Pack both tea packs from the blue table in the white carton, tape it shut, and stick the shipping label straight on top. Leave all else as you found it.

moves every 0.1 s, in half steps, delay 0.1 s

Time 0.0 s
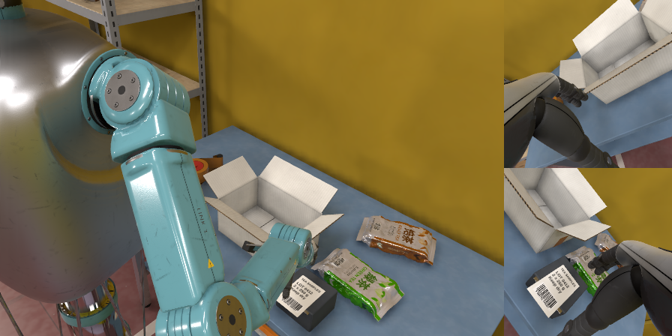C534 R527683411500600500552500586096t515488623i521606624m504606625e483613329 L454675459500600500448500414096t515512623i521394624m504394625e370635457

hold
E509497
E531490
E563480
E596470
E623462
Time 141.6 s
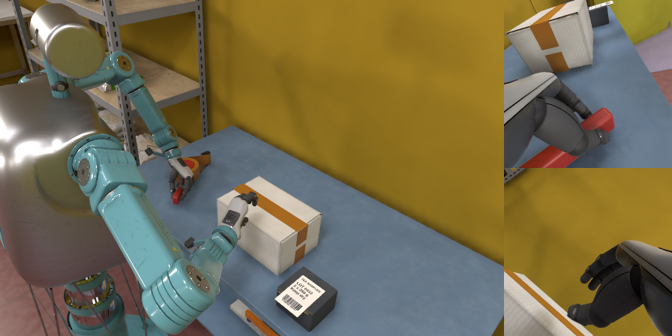C534 R499686470539557572528418550035t515522625i521572625m504572625e469641362 L439730542482591462410501544008t520472625i516443625m506455563e389629586

Lt497459480i508537478
Lt497459479
Lt498468487i505529485
Lt498488497i502510496
Lt500501500i500499500
L501500498i499499500
Lt499501500i499498500
Lt499501500i499498500
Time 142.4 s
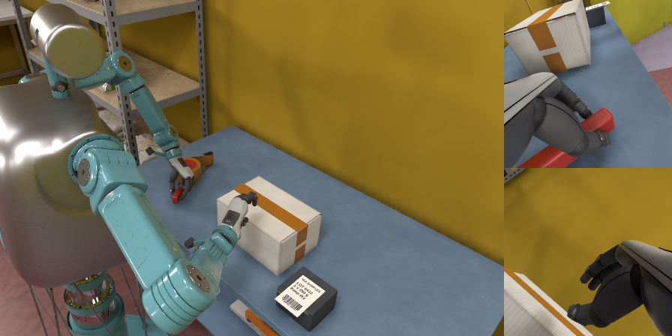C534 R499686470539557572528418550035t515522625i521572625m504572625e469641362 L439730542481591462411500545012t520475625i516441625m506455563e389629586

Lt499504499i500493500m500500502
Lt497508499i500488500m500500504
Lt496510499i500485500m500501504
Lt497506500m500501507
Lt498502500m500501507
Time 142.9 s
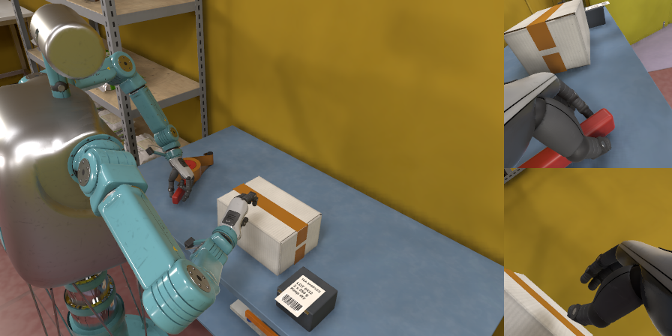C534 R499686470539557572528418550035t515522625i521572625m504572625e469641362 L439730542481590462411500545025t518482624i516429625m506456566e390629585

hold
Lt499499500m500500503
Lm500500502
L500502500m500500502
hold
Lm500499502
hold
L501498503m500499503
L503478511500490500500
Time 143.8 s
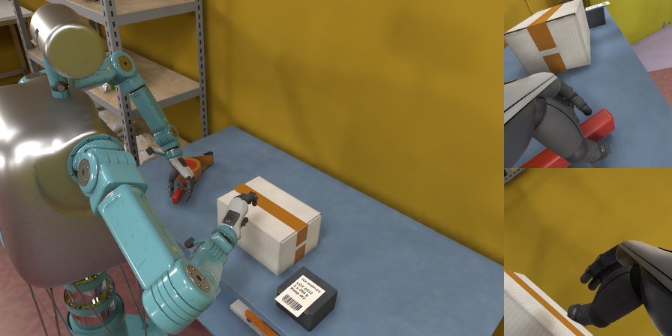C534 R499686470539557572528418550035t515522625i521572625m504572625e469641362 L439729542481591462411500545029t515484624i515423625m506456574e390628585

L507454519501478498500
L506436520505474491500m500500499
L503432514508476484500
L499436506512480477500
L497440501514484473500
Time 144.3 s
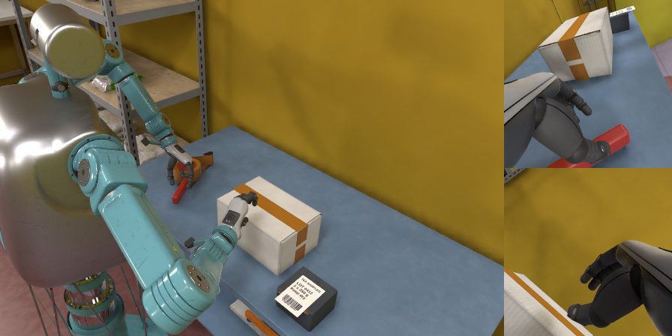C534 R499686470539557572528418550035t515522625i521572625m504572625e469641362 L441716546495593463404506528030t515484624i515423625m506456575e379621590

L496442500517486473500
L498442508518486474500
L507442535518482485500
L517446561516480500500
L522456572514480511500e526410492
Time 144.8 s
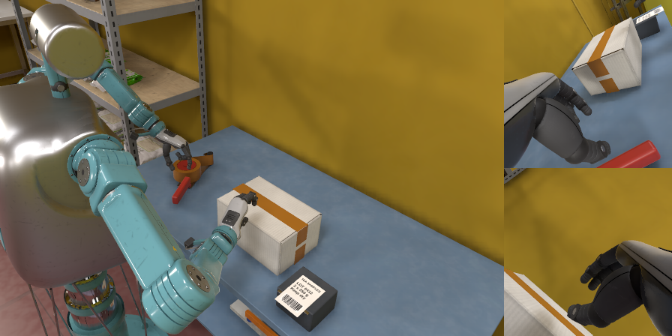C534 R499686470539557572528418550035t515522625i521572625m504572625e469641362 L442701551517596480404521516030t515484624i515423625m506456575e359621594

L524464573512482514500e537410485
L521466573511482516500e531432484
L521466573511482516500e517450487
L521468573511482516500e517460487
L524464580513482517500e520464486
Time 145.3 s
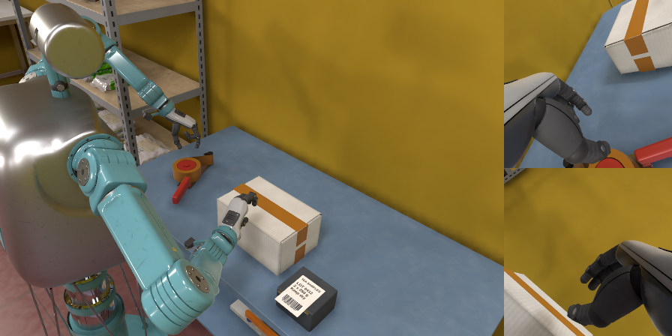C534 R499686470539557572528418550035t515522625i521572625m504572625e469641362 L447692571507599492400507501030t515484624i515423625m506456575e364602591

L526460581513480517500e519472488
L518472555509486512500e511484493
hold
L501498503
hold
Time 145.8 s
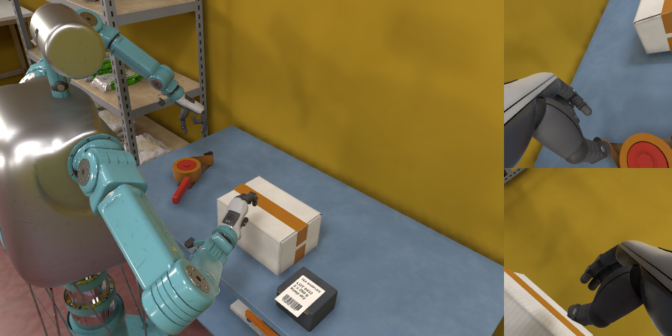C534 R499686470539557572528418550035t515522625i521572625m504572625e469641362 L451686584497600500400497491030t515484624i515423625m506456575e368597589

hold
B499497496
B495487484
B489474466
B483462450
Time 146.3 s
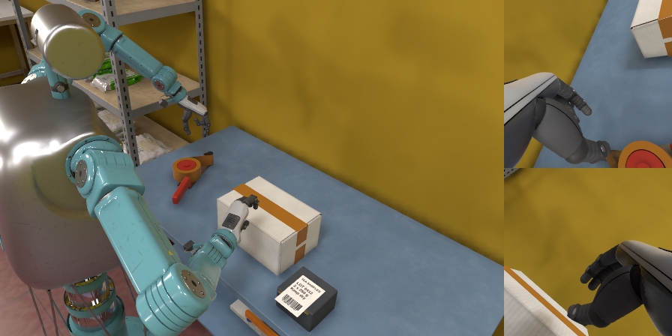C534 R500686463542558570530418550035t515522625i521572625m504572625e468641358 L456686579498600499400498494030t515484624i515423625m506456575e371596587

B479455441
B479454440
B481458445
B485467456
L499502504 B491481474
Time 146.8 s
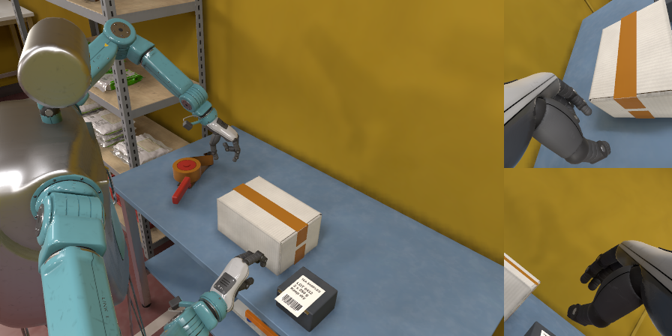C534 R502686411555557560539418542035t515522625i521572625m504572625e448641318 L483685534497600501401497515030t515484624i515423625m506456575e401596561

hold
hold
hold
hold
hold
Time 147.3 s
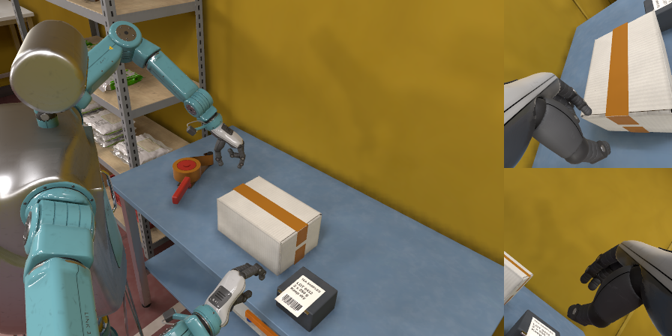C534 R501686406557557559540418541035t515522625i521572625m504572625e443641310 L485686529498600500402498518030t515484624i515423625m506456575e407597555

hold
hold
R541514503500504500500
R576530504500506500500
R573554508
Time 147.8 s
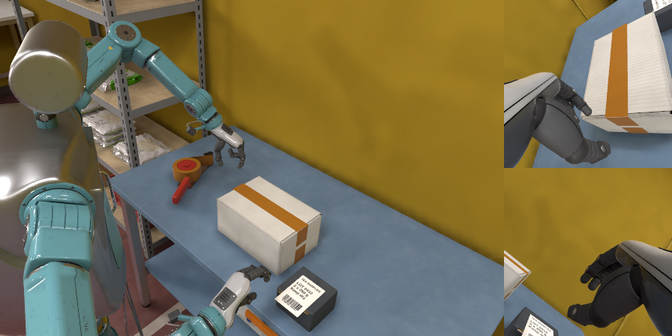C534 R506688406558557558541418540035t515522625i521572625m504572625e442644310 L485685528498600501402498518030t515484624i515423625m506456575e407597555

R545576510498502499500
R524590511
R512594508500502500500
R509594507
R508588508
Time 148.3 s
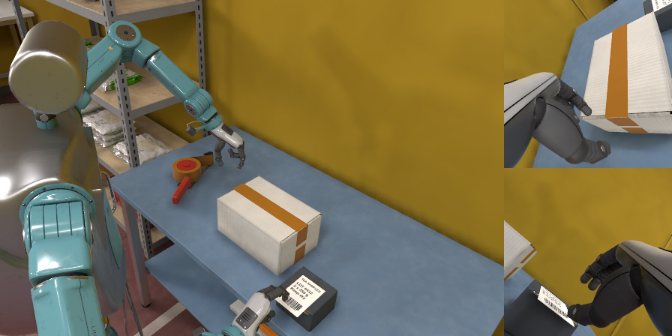C534 R515709408559557557541418539035t515522625i521572625m504572625e442663320 L485685528498600501402498518030t515484624i515423625m506456575e407597555

R505556505
R501522502
hold
hold
hold
hold
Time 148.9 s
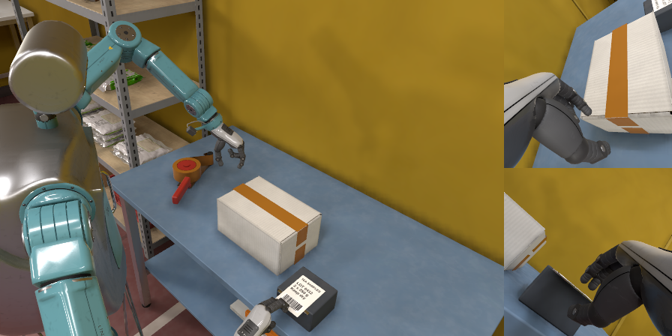C534 R516718409559557556542418539035t515522625i521572625m504572625e443670326 L485685528498600501402498518030t515484624i515423625m506456575e407597555

R515500514
R530500527
R538498535
R536500533
R523500521
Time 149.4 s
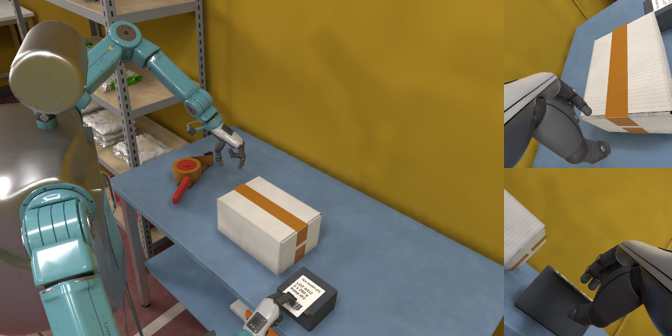C534 R522718414560557556542418539035t515522625i521572625m504572625e446672330 L485685528498600501402498518030t515484624i515423625m506456575e407597555

R508500508
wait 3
Rt500505499i500498500m500498500
Rt500507499i500495500m500495500
hold
Ri500495500m500495500
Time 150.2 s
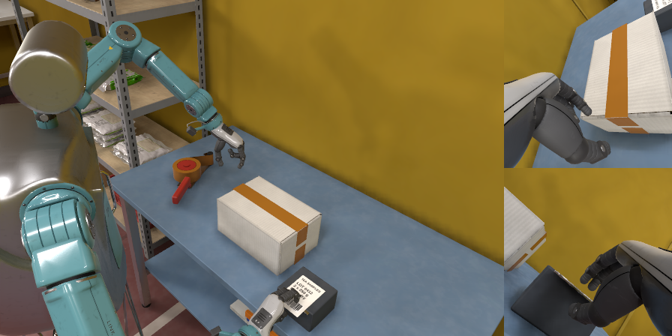C534 R524718416559557556542418539030t516525624i521570625m504570625e447674332 L485685528498600501402498518030t515484624i515423625m506456575e407597555

Rt500503500i500495500m500495500
Ri500495500m500495500
Rt499502500i500495500m500495500
Rt499503500i500495500m500495500
Ri500495500m500495500
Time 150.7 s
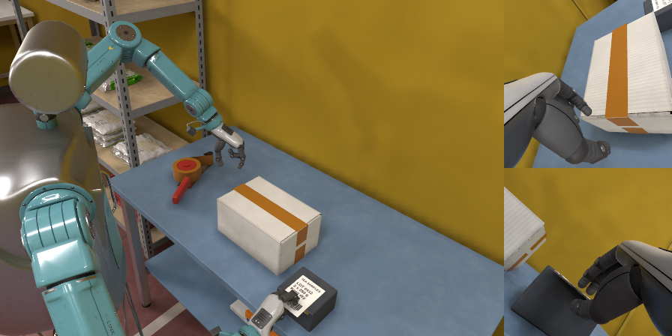C534 R524718416559557556542418539017t515530624i521562625m504562625e447674332 L485685528498600500402498518030t515484624i515423625m506456575e407597555

Rt500503500i500495500m500495500
Rt500503500i500495500m500495500
Rt500504501i500499500m500501500
Rt500504500
Rt500505500
